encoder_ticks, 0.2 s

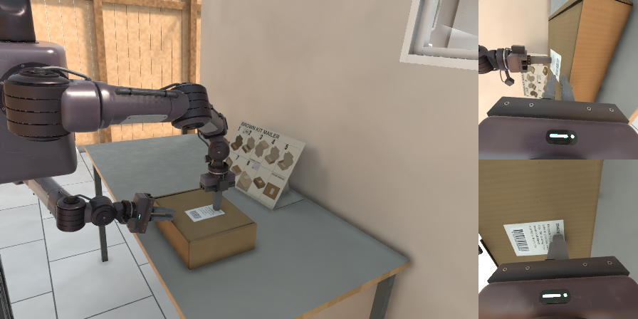R joints 86 -7 -120 49 -65 16 60, 557 19 908, 0 0 -100, 100 0 0, 0. L joints -10 15 -71 102 71 -11 -87, 388 15 920, 95 0 -30, -30 0 -95, 10. Torso joints 829. Base. Camera 47 -879 1461, 52 78 -34, 85 -53 6
3030,1965,686,2601,1310,2229,2735,0,1936,2215,1243,3205,2854,1921,1064,10,829,0,0,2048

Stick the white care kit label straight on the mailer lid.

3026,1962,683,2595,1313,2229,2733,0,1912,2215,1243,3221,2857,1914,1049,10,829,0,0,2048
